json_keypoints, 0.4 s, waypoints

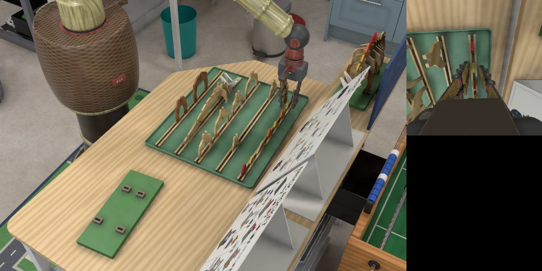R 728 379 47, 0 0 -100, 96 27 0, 26. Base. Camera 1472 -710 1171, -53 47 -71, 69 72 -3
{"arm": {"points": [727.7, 378.2, 166.8, 705.7, 372.5, 46.8, 749.9, 385.1, 46.9]}, "base": [0.0, 0.0, 0.000]}

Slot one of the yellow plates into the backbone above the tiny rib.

{"arm": {"points": [727.7, 378.2, 166.5, 718.2, 376.0, 46.5, 737.4, 381.5, 46.5]}, "base": [0.0, 0.2, 0.000]}
